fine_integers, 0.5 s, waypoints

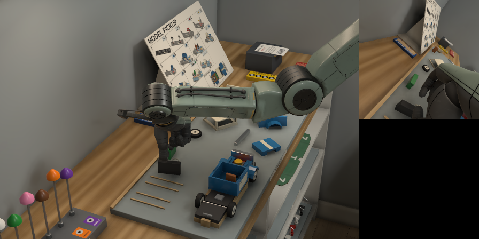R 607 334 80, 0 0 -100, 29 -96 0, 11, tips 22 35 128, 23 78 131, 8 53 89, -13 49 79. Camera -189 1366 937, 51 -70 -50, -81 -59 -2
60688,33382,8034,-31073,-4566,51,1143,2162,3487,12825,2319,7815,13068,775,5265,8928,-1330,4874,7920

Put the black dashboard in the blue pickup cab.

60720,33326,4909,-31059,-4625,44,1129,2160,3468,12828,2296,7818,13059,744,5260,8857,-1328,4875,7931
